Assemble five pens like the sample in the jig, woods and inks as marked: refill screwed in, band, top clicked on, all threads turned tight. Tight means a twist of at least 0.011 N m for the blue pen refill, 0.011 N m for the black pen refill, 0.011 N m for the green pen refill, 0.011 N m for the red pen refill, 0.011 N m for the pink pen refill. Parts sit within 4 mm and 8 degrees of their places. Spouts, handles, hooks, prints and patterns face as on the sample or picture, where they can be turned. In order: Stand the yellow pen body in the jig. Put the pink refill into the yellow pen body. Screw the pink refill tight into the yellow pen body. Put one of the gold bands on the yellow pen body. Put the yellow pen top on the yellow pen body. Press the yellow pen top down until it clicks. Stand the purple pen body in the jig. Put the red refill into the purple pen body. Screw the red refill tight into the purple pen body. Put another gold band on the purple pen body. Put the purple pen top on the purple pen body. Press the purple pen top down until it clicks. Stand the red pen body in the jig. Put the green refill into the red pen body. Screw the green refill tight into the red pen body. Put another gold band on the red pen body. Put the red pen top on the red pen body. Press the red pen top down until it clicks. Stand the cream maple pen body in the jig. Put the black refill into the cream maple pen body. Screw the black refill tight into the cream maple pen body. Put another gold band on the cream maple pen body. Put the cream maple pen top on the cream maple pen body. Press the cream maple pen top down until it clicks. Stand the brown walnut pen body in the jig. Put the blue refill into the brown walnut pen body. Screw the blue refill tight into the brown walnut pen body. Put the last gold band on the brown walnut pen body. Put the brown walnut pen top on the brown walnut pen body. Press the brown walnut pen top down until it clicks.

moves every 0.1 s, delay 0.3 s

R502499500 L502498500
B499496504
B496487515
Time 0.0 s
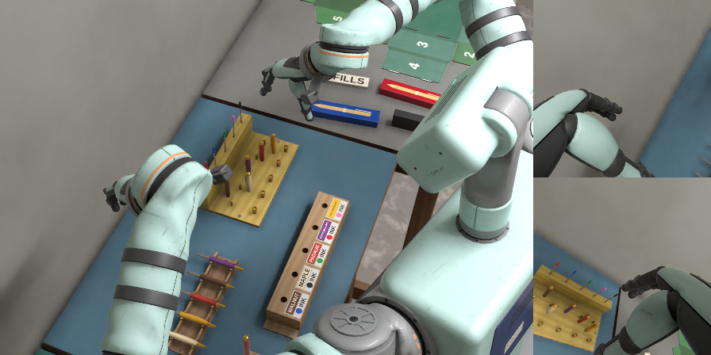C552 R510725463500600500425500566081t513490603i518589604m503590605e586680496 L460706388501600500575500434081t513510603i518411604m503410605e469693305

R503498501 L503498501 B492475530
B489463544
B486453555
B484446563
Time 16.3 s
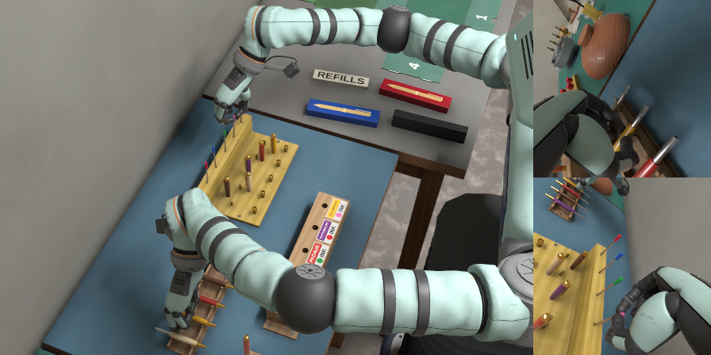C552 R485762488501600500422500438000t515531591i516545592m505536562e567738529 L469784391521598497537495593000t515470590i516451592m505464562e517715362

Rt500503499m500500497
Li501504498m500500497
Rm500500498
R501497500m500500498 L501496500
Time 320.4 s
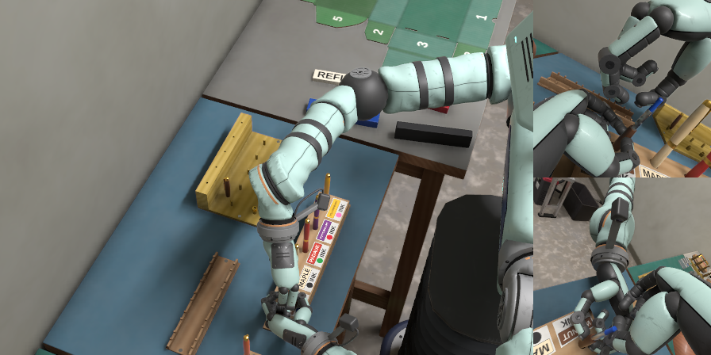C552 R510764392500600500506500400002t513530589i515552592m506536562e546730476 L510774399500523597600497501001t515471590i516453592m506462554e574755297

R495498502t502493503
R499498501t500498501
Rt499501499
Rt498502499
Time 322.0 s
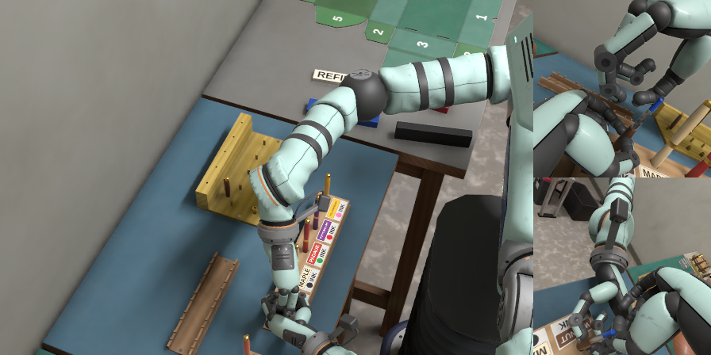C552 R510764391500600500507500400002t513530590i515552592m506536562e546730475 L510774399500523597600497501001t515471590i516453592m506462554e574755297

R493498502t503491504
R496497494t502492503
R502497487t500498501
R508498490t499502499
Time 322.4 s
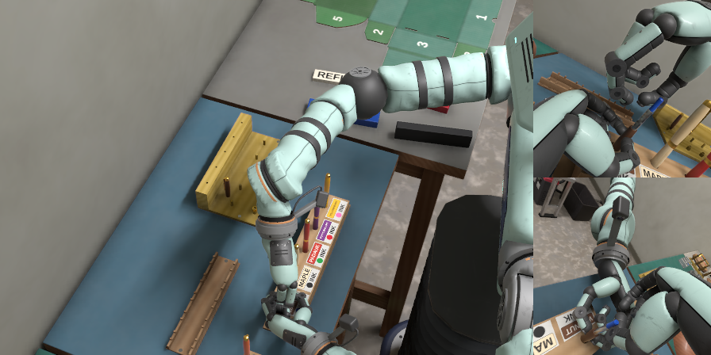C552 R509764393500600500506500400001t515530589i515552592m506536562e546731476 L510774399500523597600497501001t515471590i516453592m506462554e574755297

R511498498
R507498505t499503499
R504499507
R503499507
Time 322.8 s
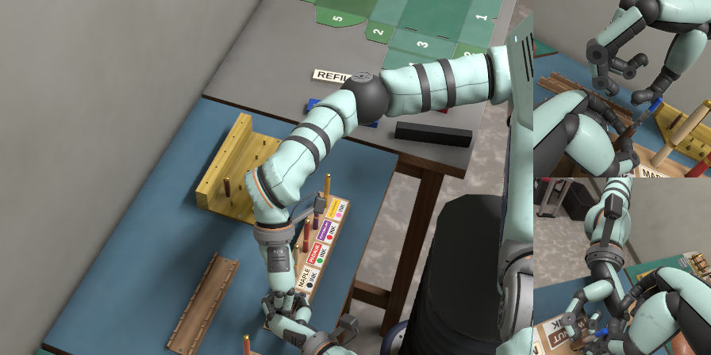C552 R509763389500600500506500400007t516524591i515552592m506536562e546730472 L510774399500523597600497501001t515471590i516453592m506462554e574755297

R502499509t502500500
R502499510t503499500 Lt501497499
R501499509t503497501
R496499506t503494502
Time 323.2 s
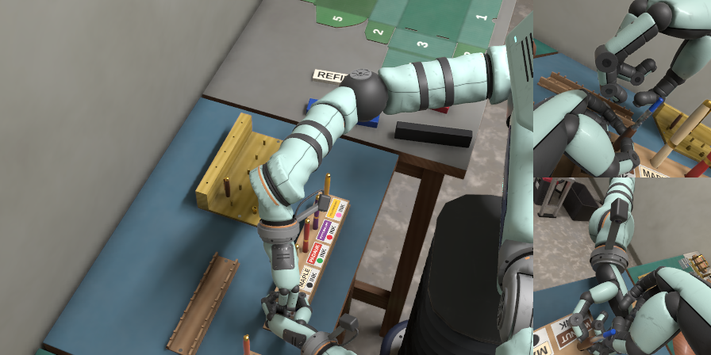C552 R510764391500600500506500400003t513529590i515552592m506536562e546731475 L510774399500523597600497501001t515471590i516453592m506462554e575755297

R492498503t503492503
R494498502t502492503
Rt500498501
Rt499501500
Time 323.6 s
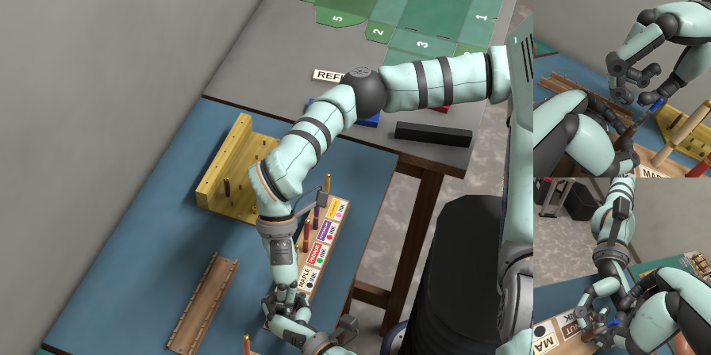C552 R509764393500600500506500400000t515532589i515552592m506536562e546731476 L510774399500523597600497501001t515471590i516453592m506462554e574755297

hold
R502498502
R504497508499500501500t499501500
R507496513499500502500
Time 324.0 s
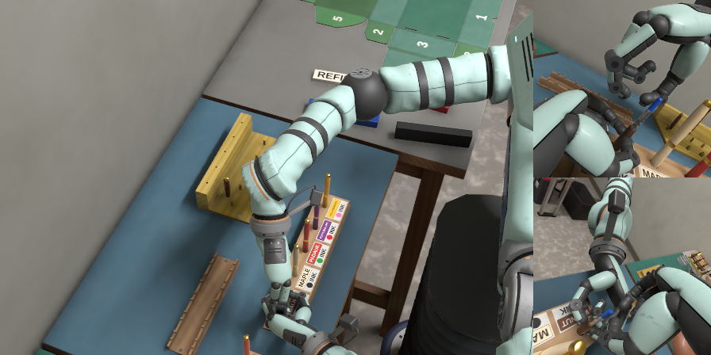C552 R507764393500600500506500400006t516526591i515552592m506536562e546731475 L510774399500523597600497501000t515471590i516453592m506462554e575755297

R508496511498500506500e501502520
R509497505496500509500e501503519
R507497502497500506500e501504510
hold
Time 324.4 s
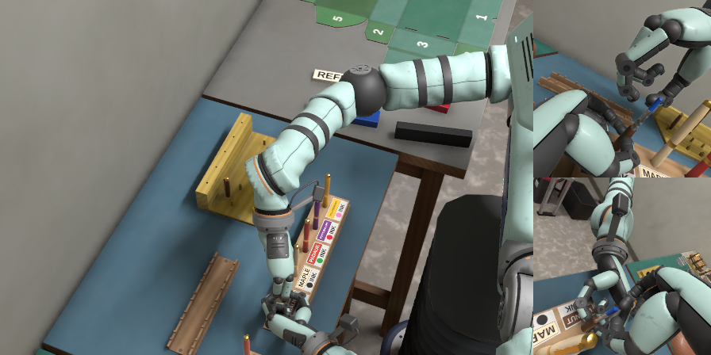C552 R508763396498600499506499400005t515527591i515552592m506536562e546731479 L510774399500523597600497501000t515471590i516453592m506462554e574755297

hold
hold
Rt500502500i500497500
R502499501t500504500i501494500
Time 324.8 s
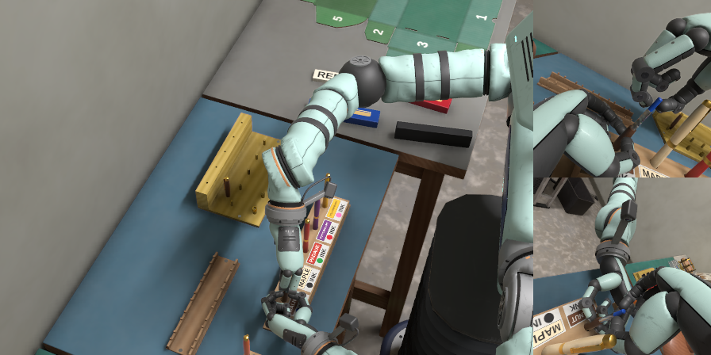C552 R510763397489599496506496400004t515527591i515552592m506536562e546732485 L510774399500523597600497501000t515471590i516453592m506462554e575755297

Rt500504500
Rt500504500i501494500
Rt500503500i501495499
Rt500499499i500499499
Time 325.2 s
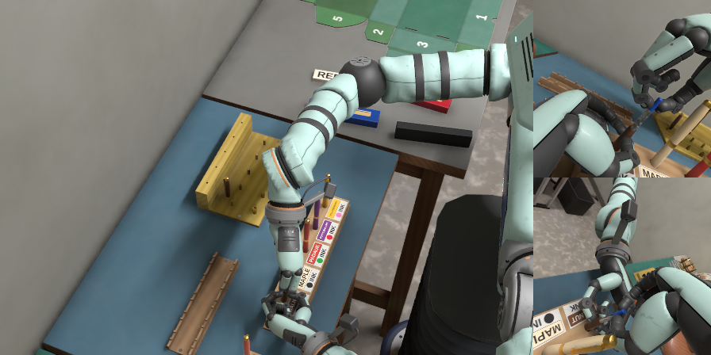C552 R510763397490599496506496400000t515529591i515548592m506536562e546732485 L510774399500523597600497501000t515471590i516453592m506462554e574755297

Rt501505496i501494495m500500499
Rt502511492i502488491m500500497
Rt502515490i503485489
R502498502499504500500t502514492m500500497
R502498502499509500500t502515492i503485490m500500497
R502498502499514500500t502513493i503486491
R502498502498519500500t502514491i503485489m500500497
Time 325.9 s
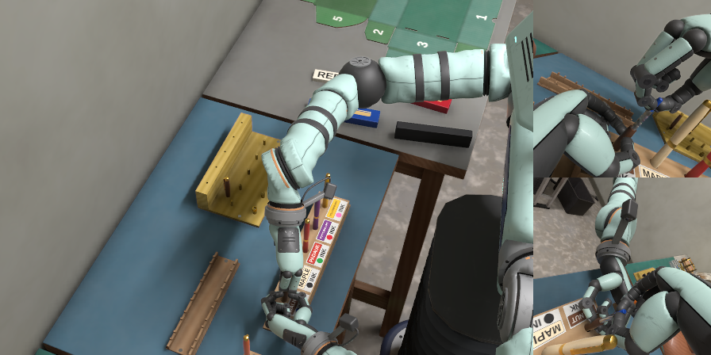C552 R510763397490599496506496400000t515532589i516545591m506536559e546732485 L510774399500523597600497501000t515471590i516453592m506462554e574755297

R501498502498520499500
R501498502498520499500m500500498
R501498503498521499500m500500498
R502498503498520500500
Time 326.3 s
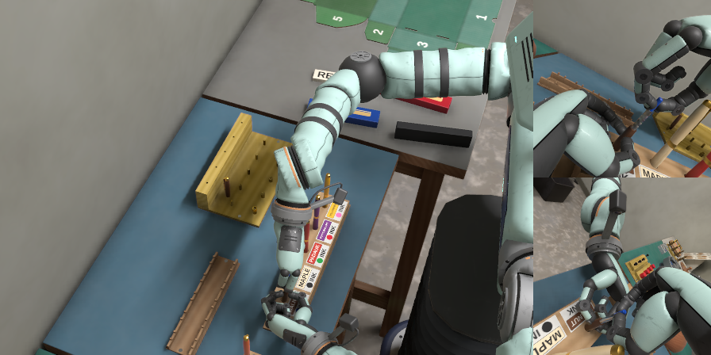C552 R510763397489599496485494401000t514532590i516545592m506537556e546732488 L510774399500523597600497501000t515471590i516453592m506462554e574755297

R502498503498520500500
R501498503498520499500t504514491m500501499
R501498503498516500500
R502498502499512500500
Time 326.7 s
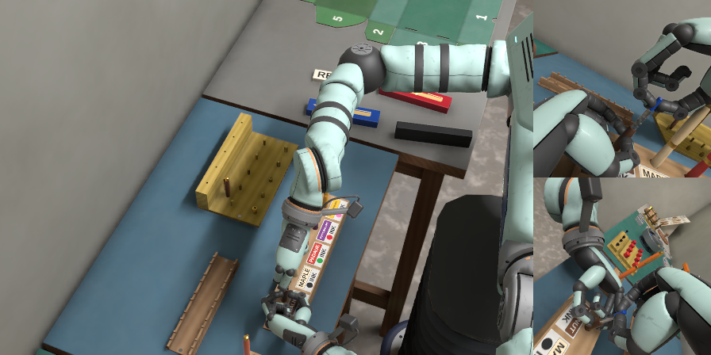C552 R510763397490599496456492411000t513533590i516545592m506537554e546729491 L510774399500523597600497501000t515471590i516453592m506462554e574755297

hold
R502498502500502500500
hold
hold
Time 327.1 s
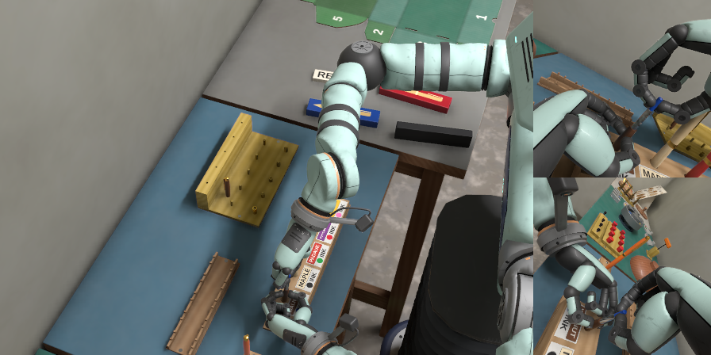C552 R510763398490599495435490424000t512533590i516545592m506537553e546727490 L510774399500523597600497501000t515471590i516453592m506462554e574755297

R501498503499507500500
R501498503498515500500
R502498503498524499500t505514491
R503498503497531499500
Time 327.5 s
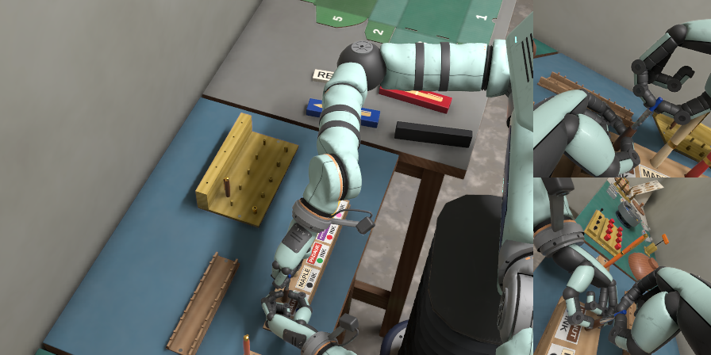C552 R510763398490599495434490425000t512533590i516545592m506538553e546727490 L510774399500523597600497501000t515471590i516453592m506462554e574755297

R503498503497534499500
R503498503497533499500
R503498503498527499500
R503498502498519500500
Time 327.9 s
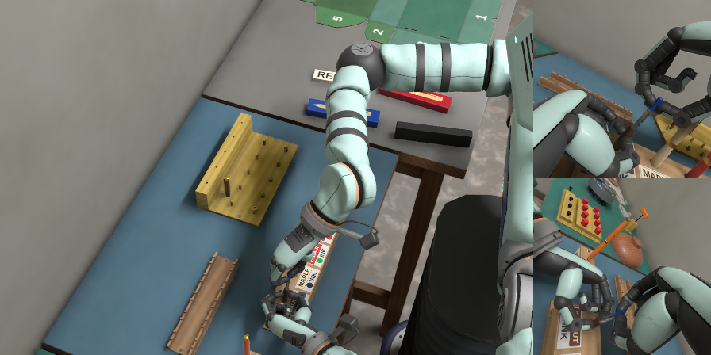C552 R510763398490599495413489452000t513533590i516545592m506538553e545725486 L510774399500523597600497501000t515471590i516453592m506462554e574755297

R502498502499510500500
R502498502
hold
Rt506514491
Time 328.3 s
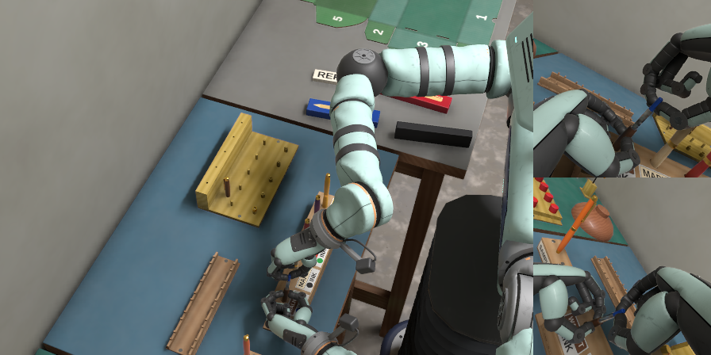C552 R511763398490599495401489491000t513533590i516545592m506538553e545721478 L510774399500523597600497501000t515471590i516453592m506462554e574755297

Rt504511493i502488492
Rt502504498i501496498
Rt500499500i500501500
hold
Rt500497500i500502500
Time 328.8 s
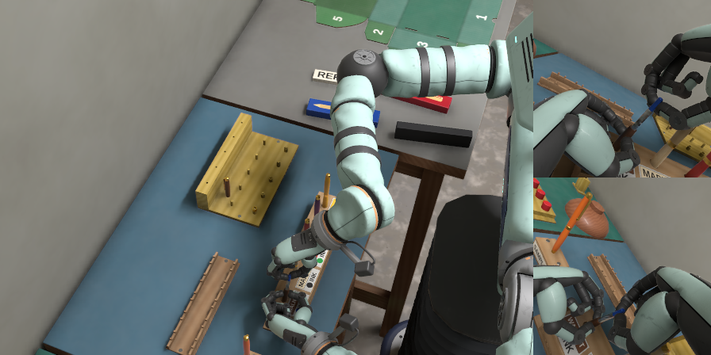C552 R511763399490599495401489494000t513533590i516544592m506538553e545721477 L510774399500523597600497501000t515471590i516453592m506462554e574755297

Rt500497500i500502500
Rt500495500i499507500m500500501
Rt501497500m500499505
Ri499504500m500500505
Rt501499501m500500505
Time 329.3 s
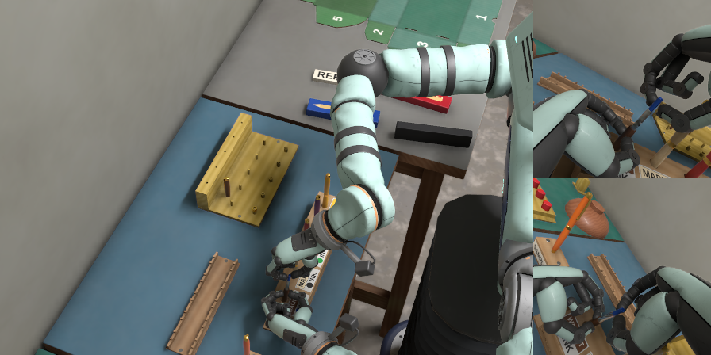C552 R511763399490599495401489494000t513530590i516547592m506538553e545721477 L510774399500523597600497501000t515471590i516453592m506462554e574755297

Rm500500505
hold
R502497501
R501489501500498500500m500500501
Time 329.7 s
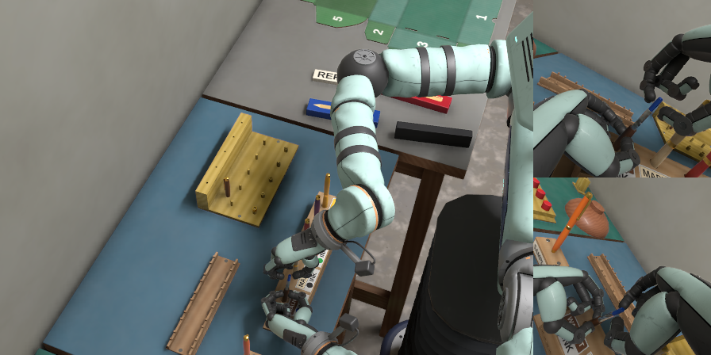C552 R511763399490599495401490494005t514527590i515552592m506537558e545721477 L510774399500523597600497501000t515471590i516453592m506462554e574755297

R499480502501493499500
R494475502503482496500
R490474502504474494500
R490478502503475495500
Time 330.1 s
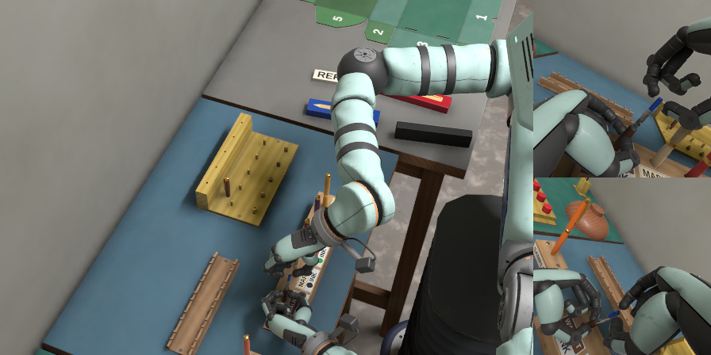C552 R511760399490599495401490491005t514527591i515552592m506537562e545720478 L510774399500523597600497501000t515471590i516453592m506462554e574755297

R492483501502480497500
R496490501501489499500
hold
R502499501500500500500
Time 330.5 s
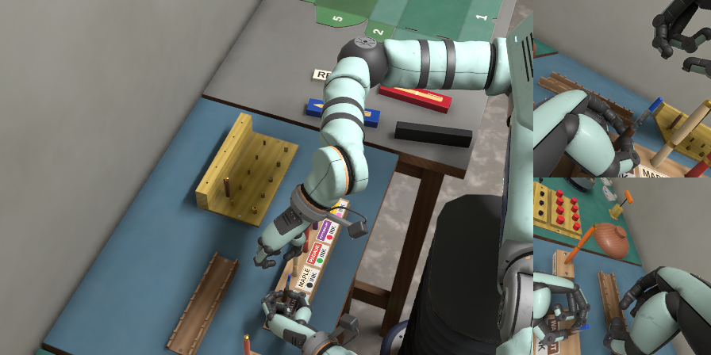C552 R506751399499600499409498458005t514527591i515552592m506537562e545718482 L510774399500523597600497501000t515471590i516453592m506462554e574755297

R502499501
hold
Rt501497503i499504504m499500504
Rt501487511i499515512m499501518
Rt501474514i501528513m498519536
Rt499470509i503530507m498546538
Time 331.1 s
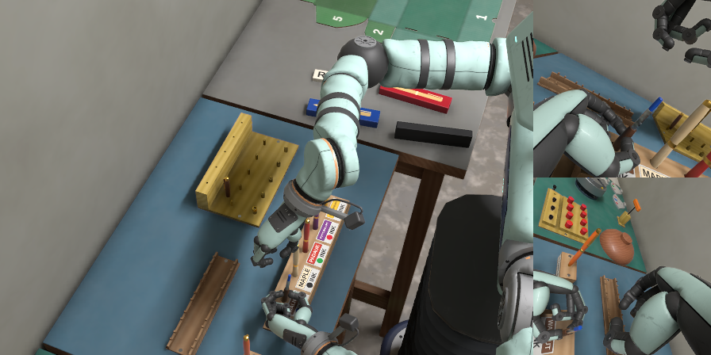C552 R506749399500600499412499452005t514527591i515553592m506537562e545718482 L510774399500523597600497501000t515471590i516453592m506462554e574755297

Rt498475502i504519501m499546525
Ri503510499m500532509
Ri501504499m500517500
hold
